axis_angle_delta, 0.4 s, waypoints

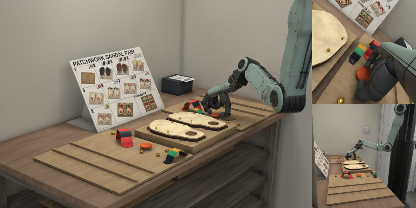R 301 -483 18, 3 -3 -100, 80 -60 4, 23, tips 22 26 129, 22 84 131, 8 52 90, -13 48 80. Base. Camera 492 1506 673, 3 -96 -29, -100 -3 1

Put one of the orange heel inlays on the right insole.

position: 0.0 0.0 0.3; gripper: 0.7; thumb: 0.1 0.4 -0.2; index: 0.1 -0.4 -0.2; middle: 0.0 -0.1 -0.5; ring: 0.0 0.0 -0.5
base: 0.0 0.0 0.0
